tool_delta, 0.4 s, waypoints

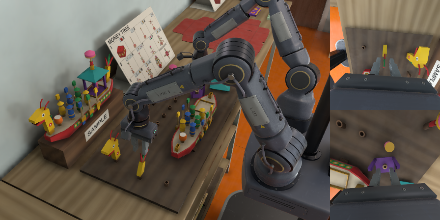R 153 895 1236, 0 100 0, -3 0 100, 25. L -81 817 756, 0 100 0, -90 -1 45, 25. Base. Camera 1746, 0 65 76, 100 0 0

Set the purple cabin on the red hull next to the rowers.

R500500539500500500500 L500500500 B500500500
